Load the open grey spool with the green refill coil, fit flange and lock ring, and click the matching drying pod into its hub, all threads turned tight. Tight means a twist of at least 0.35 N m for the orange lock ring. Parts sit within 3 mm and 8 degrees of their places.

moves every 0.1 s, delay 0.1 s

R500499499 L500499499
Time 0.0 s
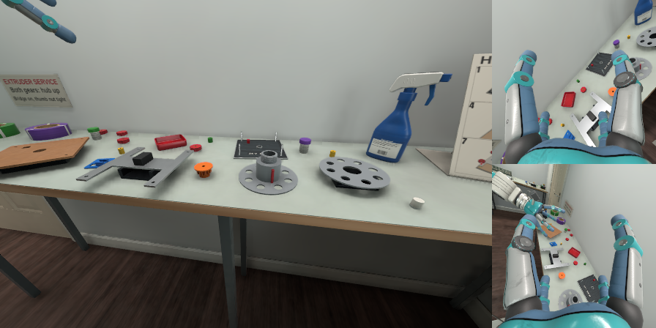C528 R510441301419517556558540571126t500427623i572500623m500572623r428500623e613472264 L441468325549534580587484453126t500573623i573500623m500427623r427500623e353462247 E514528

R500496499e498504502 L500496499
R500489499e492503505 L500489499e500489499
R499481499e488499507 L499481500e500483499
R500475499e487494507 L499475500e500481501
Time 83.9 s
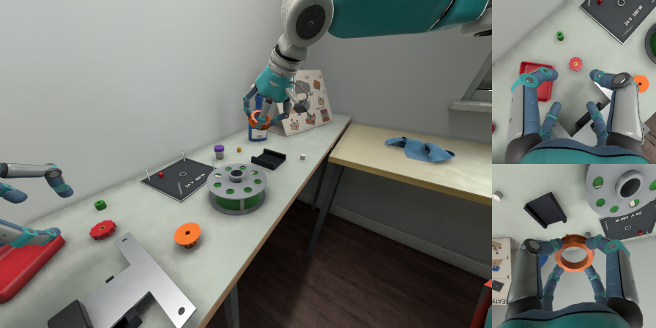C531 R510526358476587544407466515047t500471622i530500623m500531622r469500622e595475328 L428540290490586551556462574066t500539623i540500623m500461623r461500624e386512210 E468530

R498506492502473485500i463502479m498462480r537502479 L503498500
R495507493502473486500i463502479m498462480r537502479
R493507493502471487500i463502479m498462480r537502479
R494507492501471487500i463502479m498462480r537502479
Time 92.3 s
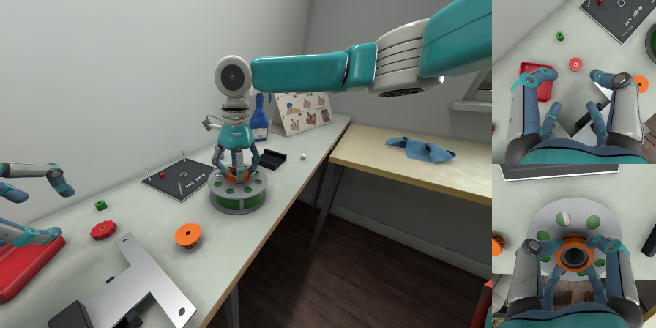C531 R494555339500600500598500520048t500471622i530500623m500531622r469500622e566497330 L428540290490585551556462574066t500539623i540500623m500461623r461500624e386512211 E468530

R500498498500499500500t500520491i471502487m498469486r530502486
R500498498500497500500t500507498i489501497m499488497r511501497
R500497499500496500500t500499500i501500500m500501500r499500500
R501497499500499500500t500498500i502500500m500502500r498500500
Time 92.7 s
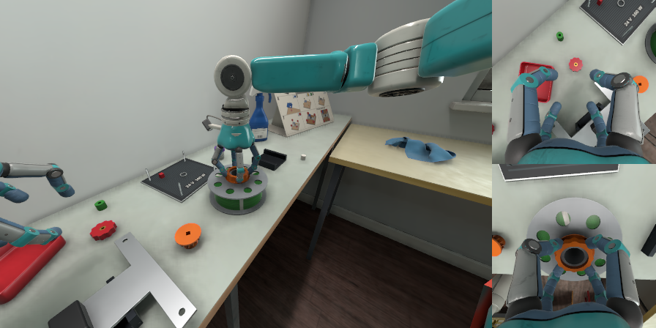C531 R494555339500600500598500521048t500470622i531500623m500532623r469500622e566497330 L428540290490585551556462574066t500539623i540500623m500461623r461500624e386512211 E468530

R501498499500498500500t500497500i503500500m500503500r497500500
R501498499500479500500t500497500i503500500m500503500r497500500
R501498499500457500500t500493500i507500500m500506500r494500500e500490503
R501498499500447500500i506500500m500504500
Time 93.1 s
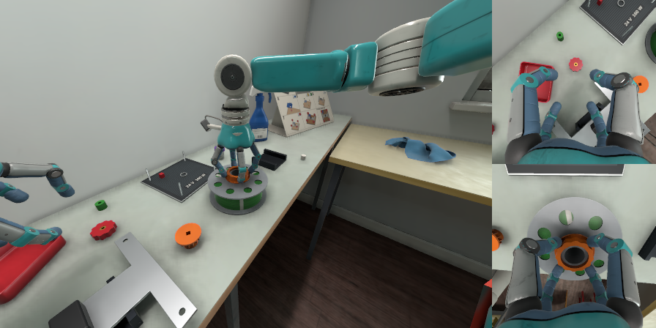C530 R495555339500600500594500535055t500467623i534500623m500535623r466500623e566496331 L428540290490585551556462574066t500539623i540500623m500461623r461500624e386512211 E468530

R501498500500446500500i504500500m500503500
R501499500500446500500
R500499500500446501500
R500498499500446501500
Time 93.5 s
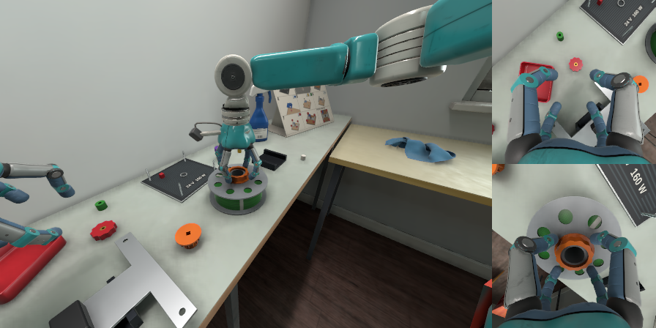C530 R495555339500600500540500592065t500461623i539500623m500539623r461500623e566492332 L428540290490585551556462574066t500539623i540500623m500461623r461500624e386512211 E468530

R501498499500446500500e498490503
R501499499500446500500
R501499500500445500500
R500499499500446500500
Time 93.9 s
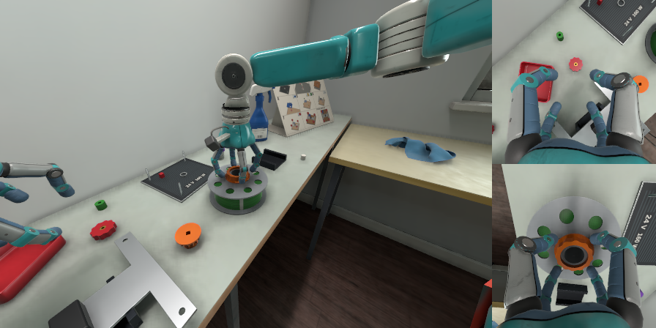C530 R495555339500600500460500592065t500461623i539500623m500539623r461500623e566489333 L428540290490585551556462574066t500539623i540500623m500461623r461500624e386512211 E468530

R500498499500446500500
R500498499500446500500
R501498500500446500500e498491502
R501499500500445500500
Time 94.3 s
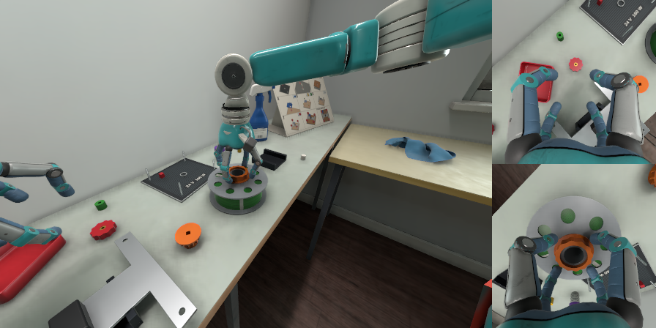C530 R495555338500600500406500533065t500461623i539500623m500539623r461500623e565487333 L428540290490585551556462574066t500539623i540500623m500461623r461500624e386512211 E468530

R500498499500445500500
R500499499500445500500
R500499499500446500500
R501498499500446500500
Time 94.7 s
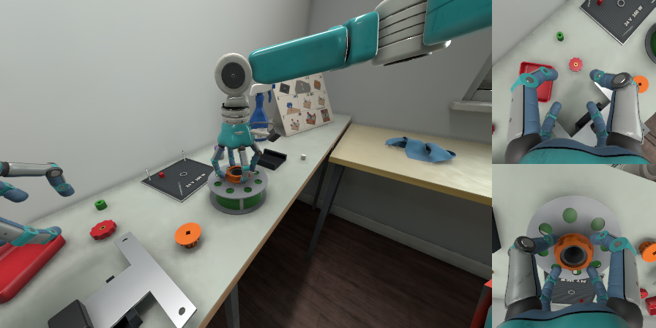C530 R495555339500600500412500453065t500461623i539500623m500539623r461500623e565484334 L428540290490585551556462574066t500539623i540500623m500461623r461500624e386512211 E468530

R501498499500446501500
R501499500500446501500e499493501
R501499500500446500500
R500498499501446500500
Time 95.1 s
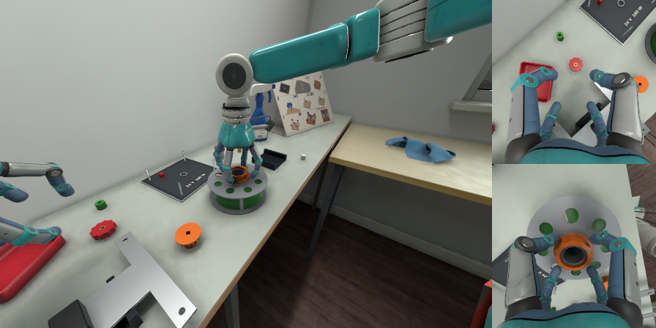C530 R495555339500600500474500403065t500461623i539500623m500539623r461500623e564482334 L428540290490585551556462574066t500539623i540500623m500461623r461500624e386512211 E468530

R500498499501445500500
R500498500500445500500
R501499499500446500500t500504500i496500500m500496500r504500500
R501499499500446500500i495500500m500495500
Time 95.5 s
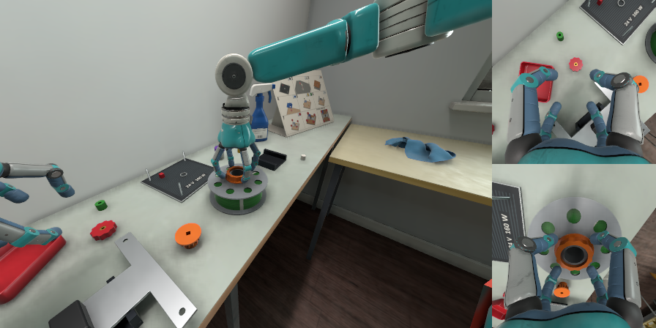C530 R495555339500600500545500410065t500461623i539500623m500539623r461500623e564481334 L428540290490585551556462574066t500539623i540500623m500461623r461500624e386512211 E468530

R500499499500450500500t500504500i495500500r504500500e497494501
R500499499500468500500t500504500i495500500m500495500r504500500
Rt500504500i495500500m500495500r504500500
Rt500504500i495500500m500495500r504500500
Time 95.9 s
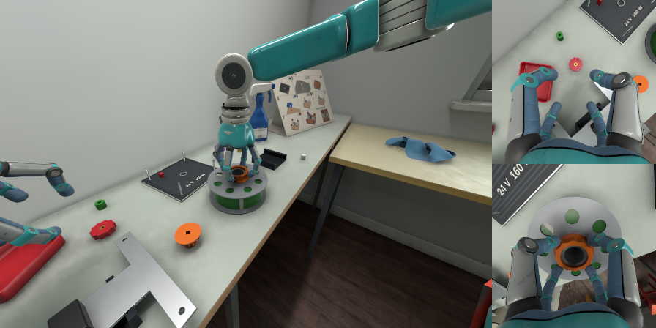C530 R495555339500600500595500468056t500465623i535500623m500534623r465500623e563479334 L428539290490585551556462574066t500539623i540500623m500461623r461500624e386512211 E468530

R500499499500504500500t500504501i495500500m500500501r504500501
R500500499500522500500t500504499i493500498m500493498r506500499
R501500499500542500500t500515495i477500491m500477491r521500492
R501500499500552500500t500524489i464500481m500463481r534500483
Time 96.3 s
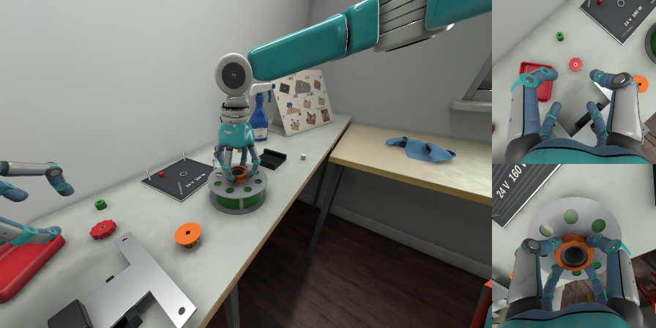C530 R495555339500600500590500456052t500468623i532500624m500533624r468500623e563479334 L428539290490585551556462574066t500539623i540500623m500461623r461500624e386512211 E468530

R501499499500553500500t500527487i461500477m500461478r537500479
R500499499500554500500i462500478
R500499499500554500500
R500499499500553500500r536500480e501503499
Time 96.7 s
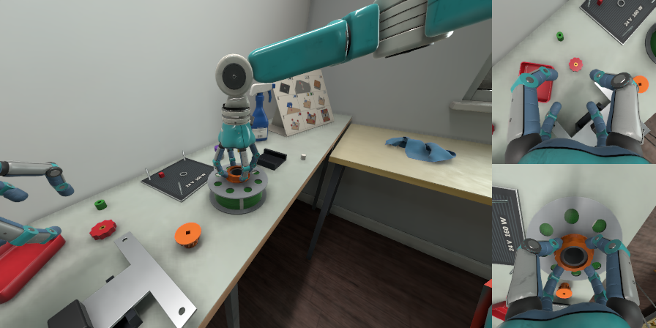C531 R495555339500600500531500405048t500470622i530500623m500531622r469500622e564481334 L428539290490585551556462574066t500539623i540500623m500461623r461500624e386512211 E468530

R500499499500554500500
R500499499500554500500
R500499499500554500500
R500499499500553500500e500502500
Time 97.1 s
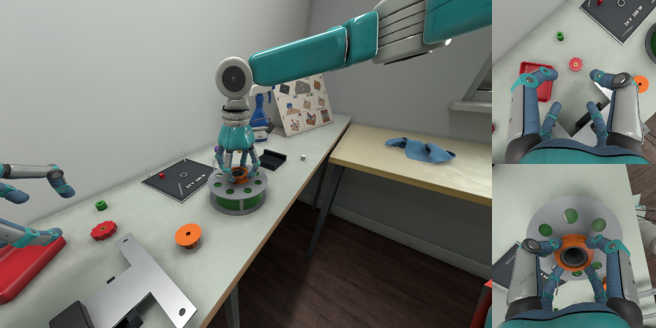C530 R495556339500600500452500412048t500470622i530500623m500531622r469500622e564484334 L428540290490585551556462574066t500539623i540500623m500461623r461500624e386512211 E468530

R500499499500553500500
R500499499500553500500
R500499499500554500500
R500499499500553500500
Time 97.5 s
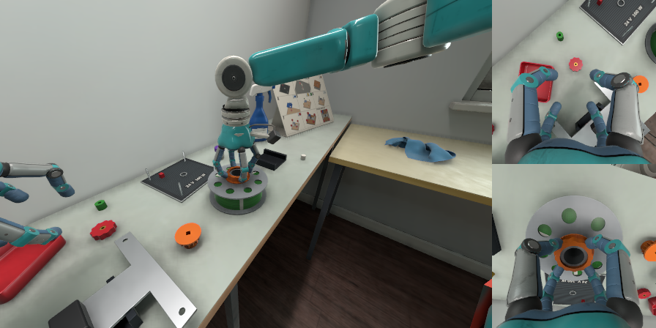C530 R495556339500600500407500464048t500470622i530500623m500531622r469500622e565485333 L428540290490585551556462574066t500539623i540500623m500461623r461500624e386512211 E468530

R500499499500553500500
R501499499500554500500e502504499
R501499499500554500500
R501499499500553500500
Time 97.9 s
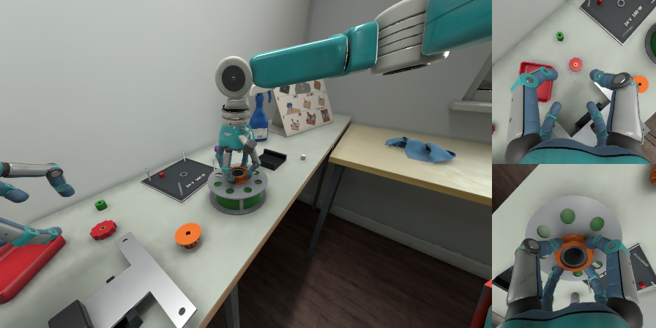C530 R495556339500600500410500543048t500470622i530500623m500531622r469500622e565488333 L428540290490585551556462574066t500539623i540500623m500461623r461500624e386512211 E468530

R501499499500554500500
R501499499500554500500e500505499
R501499499500553500500
R501499499500553500500
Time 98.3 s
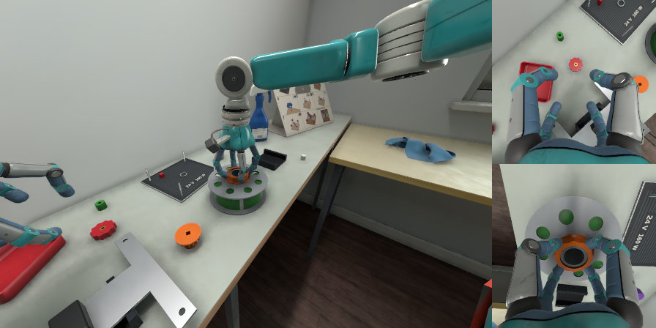C530 R495556339500600500479500598048t500470622i530500623m500531622r469500622e566490332 L428540290490585551556462574066t500539623i540500623m500461623r461500624e386512211 E468530

R501499499500553500500
R501499499500553500500
R501499499500553500500e500506498
R501499499500553500500
